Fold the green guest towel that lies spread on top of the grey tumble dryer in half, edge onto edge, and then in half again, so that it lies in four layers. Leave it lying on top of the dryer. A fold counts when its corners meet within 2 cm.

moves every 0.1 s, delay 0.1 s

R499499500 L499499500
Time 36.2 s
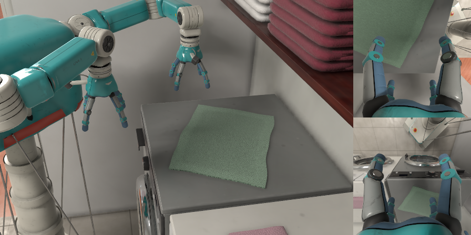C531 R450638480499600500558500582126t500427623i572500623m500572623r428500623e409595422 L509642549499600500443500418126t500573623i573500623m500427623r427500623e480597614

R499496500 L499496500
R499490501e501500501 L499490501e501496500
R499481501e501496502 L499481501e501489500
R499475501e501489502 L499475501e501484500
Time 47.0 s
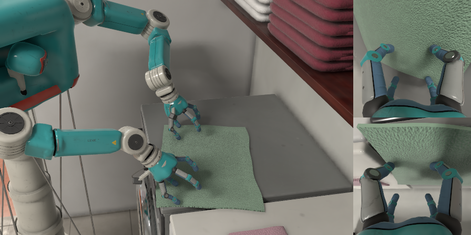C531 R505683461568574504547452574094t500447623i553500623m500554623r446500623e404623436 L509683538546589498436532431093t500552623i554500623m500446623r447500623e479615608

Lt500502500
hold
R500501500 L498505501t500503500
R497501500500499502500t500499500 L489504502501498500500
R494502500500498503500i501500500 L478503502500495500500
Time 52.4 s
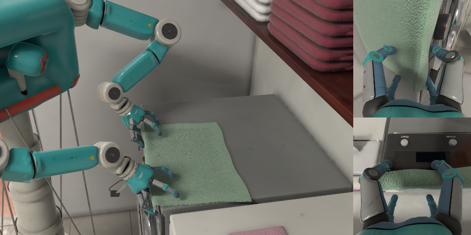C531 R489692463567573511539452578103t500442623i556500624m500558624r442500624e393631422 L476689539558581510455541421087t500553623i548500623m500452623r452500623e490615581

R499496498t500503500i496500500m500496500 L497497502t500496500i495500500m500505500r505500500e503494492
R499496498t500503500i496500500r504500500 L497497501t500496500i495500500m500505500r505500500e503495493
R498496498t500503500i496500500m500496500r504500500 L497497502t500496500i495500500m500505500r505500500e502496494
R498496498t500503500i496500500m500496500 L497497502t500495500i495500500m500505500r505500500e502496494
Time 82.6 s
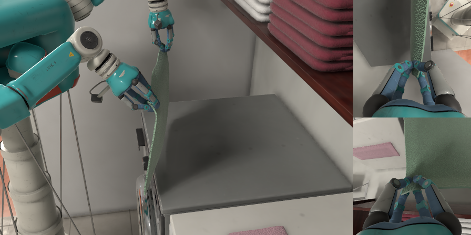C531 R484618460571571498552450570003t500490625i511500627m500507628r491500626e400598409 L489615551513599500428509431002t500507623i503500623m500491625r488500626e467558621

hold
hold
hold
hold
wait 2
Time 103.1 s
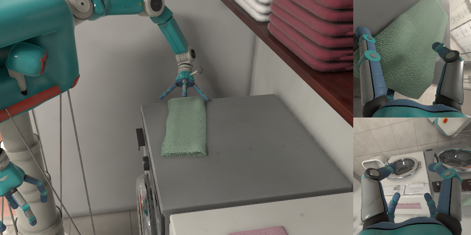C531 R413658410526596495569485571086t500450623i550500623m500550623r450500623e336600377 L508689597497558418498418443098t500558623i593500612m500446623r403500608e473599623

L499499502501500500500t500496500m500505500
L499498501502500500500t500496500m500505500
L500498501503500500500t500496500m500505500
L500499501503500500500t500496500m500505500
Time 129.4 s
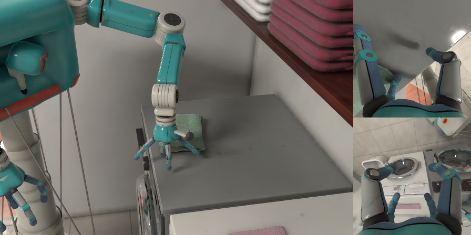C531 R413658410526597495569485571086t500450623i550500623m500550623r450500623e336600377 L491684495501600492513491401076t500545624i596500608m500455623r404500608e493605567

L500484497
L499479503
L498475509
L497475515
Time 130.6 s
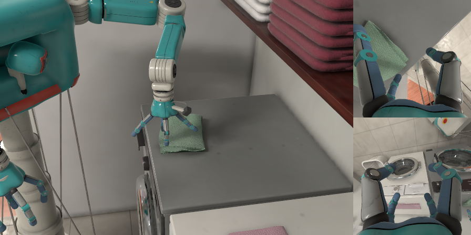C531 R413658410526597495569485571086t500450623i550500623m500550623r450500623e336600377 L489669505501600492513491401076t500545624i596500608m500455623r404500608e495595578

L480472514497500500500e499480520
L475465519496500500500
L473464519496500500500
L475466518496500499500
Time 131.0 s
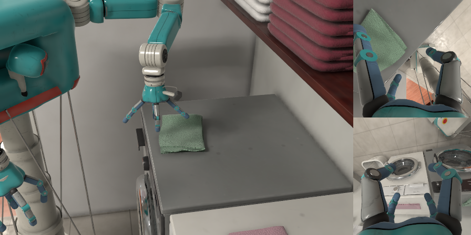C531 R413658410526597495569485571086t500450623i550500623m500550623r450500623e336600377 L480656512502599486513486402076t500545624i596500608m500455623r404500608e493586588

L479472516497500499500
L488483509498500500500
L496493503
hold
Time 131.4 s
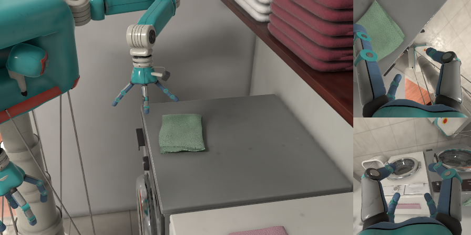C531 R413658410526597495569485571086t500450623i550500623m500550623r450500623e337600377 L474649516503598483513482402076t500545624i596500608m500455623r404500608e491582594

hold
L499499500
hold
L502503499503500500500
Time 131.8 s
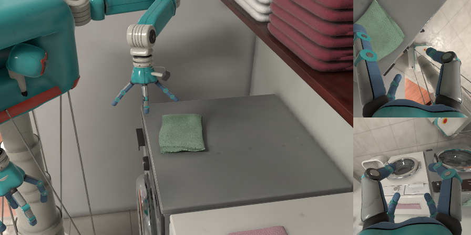C531 R413658410526597495569485571086t500450623i550500623m500550623r450500623e336600377 L474649516502598483513483402076t500545624i596500608m500455623r404500608e491582594

L506511497509500501500
L510517495513500502500
L513520494516500503500
L513522495517500503500
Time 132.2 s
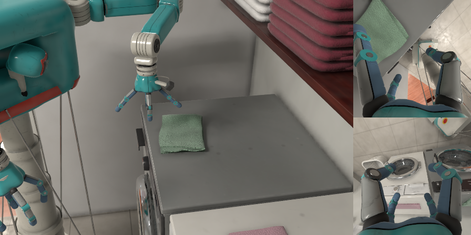C531 R413658410526597495569485571086t500450623i550500623m500550623r450500623e337600377 L478656515500600501513501401076t500545624i596500608m500455623r404500608e494586583

L512523495517500502500
L510523496516500502500
L508522497515500502500
L505522499512500502500
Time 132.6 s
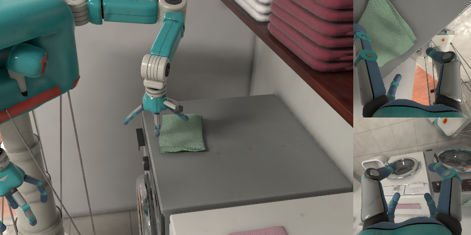C531 R413658410526597495569485571086t500450623i550500623m500550623r450500623e337600377 L483665513497597522513523403076t500545624i596500608m500455623r404500608e496591572

L503522501510500501500
L502522502509500501500
L502522502507500501500
L501521502506500500500
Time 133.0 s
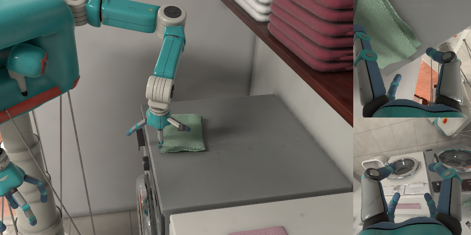C531 R413658410526597495569485571086t500450623i550500623m500550623r450500623e337600377 L484675514494593537512537408076t500545624i596500608m500455623r404500608e495598562

L501518502506500500500
L500512501
L500505500501500500500
hold
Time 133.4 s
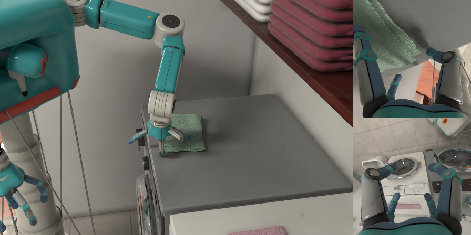C531 R413658409526597495569485571086t500450623i550500623m500550623r450500623e337600377 L485682514494590543512544411076t500545624i596500608m500455623r404500608e493603557

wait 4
L500498500
hold
hold
hold
L498500503
L497502506
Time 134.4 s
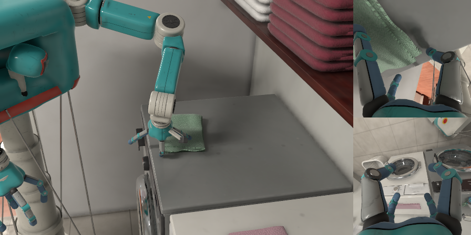C531 R413658410526597495569485571086t500450623i550500623m500550623r450500623e337600377 L485682514494590543512544411076t500545624i596500608m500455623r404500608e493603556

L497502508
L498500508
L498499507
L497499506
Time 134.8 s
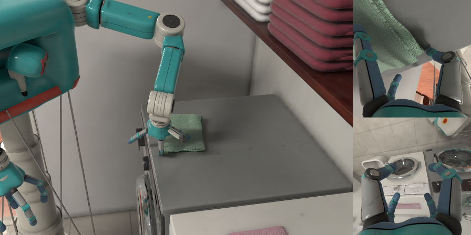C531 R413658410526597495569485571086t500450623i550500623m500550623r450500623e337600377 L485683517494590543512544411076t500545624i596500608m500455623r404500608e494603559

L498499506
L499499506
L499499505
L498499504
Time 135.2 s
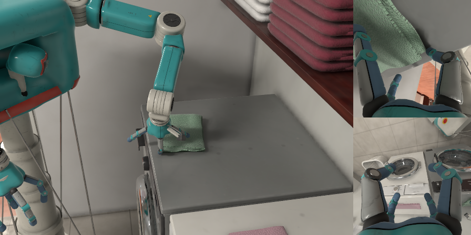C531 R413658410526597495569485571086t500450623i550500623m500550623r450500623e337600377 L484683519494590543512544411076t500545624i596500608m500455623r404500608e494603561

hold
hold
hold
L499498502
L499498503
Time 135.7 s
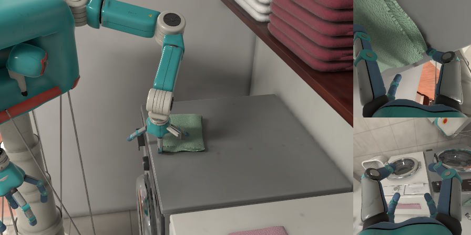C531 R413658410526597495569485571086t500450623i550500623m500550623r450500623e337600377 L484683520494590543512544411076t500545624i596500608m500455623r404500608e494603562

L499499502
L499499499
L499499496
L500498493
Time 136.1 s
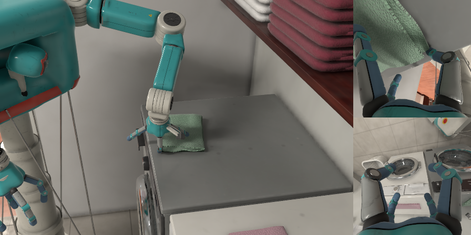C531 R413658410526597495569485571086t500450623i550500623m500550623r450500623e337600377 L483683520494590543512544411076t500545624i596500608m500455623r404500608e494603562

L500498492
L500497492
L500494492
L500489492499500500500
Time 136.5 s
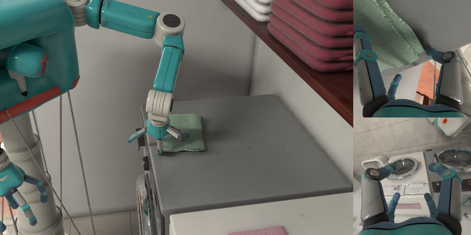C531 R413658410526597495569485571086t500450623i550500623m500550623r450500623e337600377 L484682517494590543512544411076t500545624i596500608m500455623r404500608e494603559

L498479494495500499500e503484505
L496469496490500498500
L495465499486500498500
L494467500485500498500
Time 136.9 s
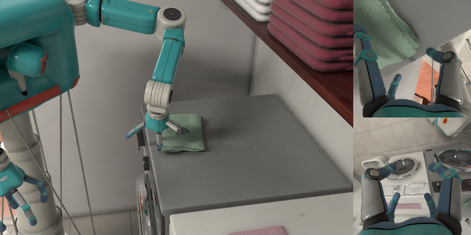C531 R413658409526597495569485571086t500450623i550500623m500550623r450500623e336600377 L483674514495593536513537408076t500545624i596500608m500455623r404500608e495597561

L493470501485500498500
L492473503485500498500
L491475504485500498500
L490476505485500498500
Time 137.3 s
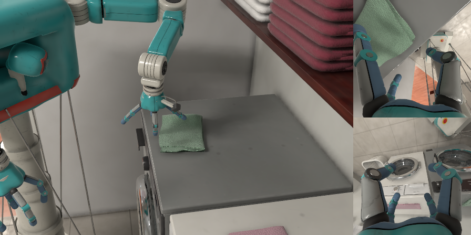C531 R413658410526597496569485571086t500450623i550500623m500550623r450500623e336600377 L480660514499599511513511402076t500545624i596500608m500455623r404500608e495588578

L490477505486500498500
L490479505487500498500
L492482504488500498500
L493484503490500499500
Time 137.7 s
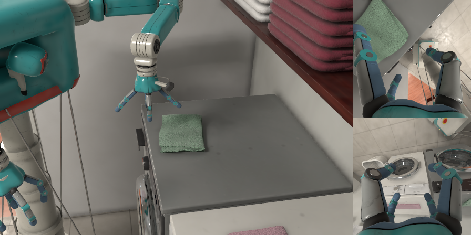C531 R413658410526597495569485571086t500450623i550500623m500550623r450500623e336600377 L476651516502600490513490401076t500545624i596500608m500455623r404500608e492583591

L495490502494500499500
hold
hold
hold
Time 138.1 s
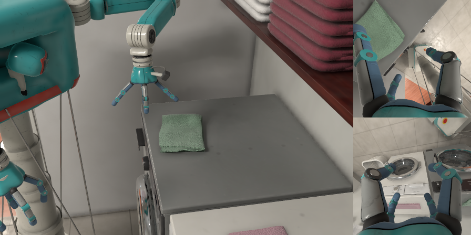C531 R413658410526597495569485571086t500450623i550500623m500550623r450500623e336600377 L474648516503598483513483402076t500545624i596500608m500455623r404500608e491582594

hold
hold
hold
hold
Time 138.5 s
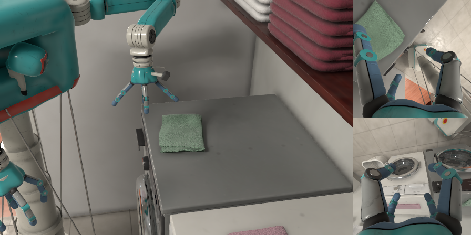C531 R413658410526597495569485571086t500450623i550500623m500550623r450500623e336600377 L474648516503599483513483402076t500545624i596500608m500455623r404500608e491582594

hold
hold
hold
hold
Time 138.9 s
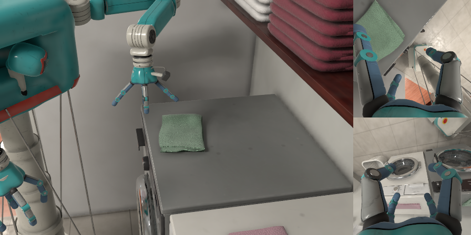C531 R413658410526597495569485571086t500450623i550500623m500550623r450500623e336600377 L474649516503599483513483402076t500545624i596500608m500455623r404500608e491582594

done
